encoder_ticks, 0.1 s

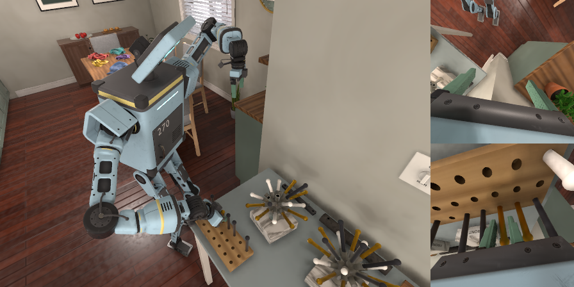R joints 63 60 -81 106 73 -39 -14, 447 -222 870, 31 48 -82, -85 53 0, 24. L joints -12 128 40 120 126 -82 48, 340 291 1216, 0 0 -100, 0 100 0, 110. Torso joints 508. Base. Camera 678 -714 1742, -34 69 -64, 92 39 -6
2768,2726,1128,3259,2884,1599,1893,24,1914,3505,2500,3414,3484,1109,2594,110,508,0,0,2048

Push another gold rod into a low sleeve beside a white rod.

2769,2726,1128,3260,2885,1599,1893,0,1914,3505,2500,3414,3484,1109,2594,110,508,0,0,2048
